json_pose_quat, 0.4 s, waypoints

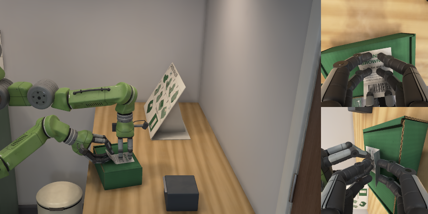R 529 64 105, 84 13 -53, -52 -9 -85, 11, tips 18 -14 146, 18 13 146, -18 14 146, -18 -13 146. L 596 74 91, 2 0 -100, -5 -100 0, 9, tips 18 12 146, 18 -13 146, -18 -12 146, -18 12 146. Base. Camera 481 -1338 861, 16 91 -37, 99 -16 4
{"right": {"position": [0.529, 0.064, 0.105], "rotation": [0.369, -0.666, 0.566, -0.316], "gripper": 0.011, "thumb": [0.018, -0.014, 0.146], "index": [0.018, 0.013, 0.146], "middle": [-0.018, 0.014, 0.146], "ring": [-0.018, -0.013, 0.146]}, "left": {"position": [0.596, 0.074, 0.091], "rotation": [0.000, -1.000, 0.025, -0.009], "gripper": 0.009, "thumb": [0.018, 0.012, 0.146], "index": [0.018, -0.013, 0.146], "middle": [-0.018, -0.012, 0.146], "ring": [-0.018, 0.012, 0.146]}, "base": [0.000, 0.000, 0.000]}

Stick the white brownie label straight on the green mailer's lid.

{"right": {"position": [0.532, 0.064, 0.104], "rotation": [0.367, -0.666, 0.569, -0.314], "gripper": 0.013, "thumb": [0.018, -0.015, 0.146], "index": [0.018, 0.015, 0.147], "middle": [-0.018, 0.015, 0.146], "ring": [-0.018, -0.014, 0.146]}, "left": {"position": [0.595, 0.075, 0.077], "rotation": [0.000, -1.000, 0.023, 0.000], "gripper": 0.000, "thumb": [0.018, 0.008, 0.144], "index": [0.018, -0.005, 0.143], "middle": [-0.018, -0.005, 0.143], "ring": [-0.018, 0.004, 0.143]}}
